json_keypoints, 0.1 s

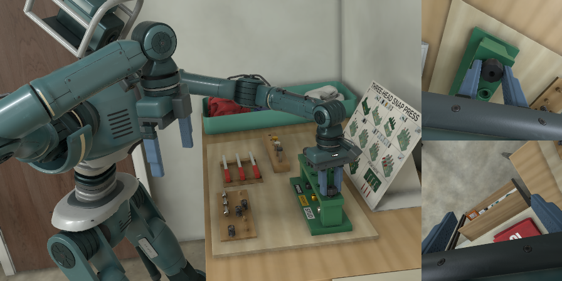R 383 -260 410, 0 0 -100, 0 100 0, 110. L 602 134 138, 0 0 -100, -79 -61 0, 30. Base. Camera 763 -889 735, -40 83 -39, 92 38 -12
{"right": {"points": [383.4, -260.3, 529.9, 383.3, -325.2, 409.8, 383.3, -195.2, 410.0]}, "left": {"points": [602.3, 134.5, 258.4, 582.3, 119.2, 138.5, 621.5, 149.5, 138.3]}, "base": [0.0, 0.0, 0.000]}

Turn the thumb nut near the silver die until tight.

{"right": {"points": [383.5, -260.3, 529.9, 383.4, -325.2, 409.8, 383.4, -195.2, 409.9]}, "left": {"points": [602.3, 135.4, 258.4, 593.1, 129.9, 138.5, 610.8, 140.7, 138.4]}}
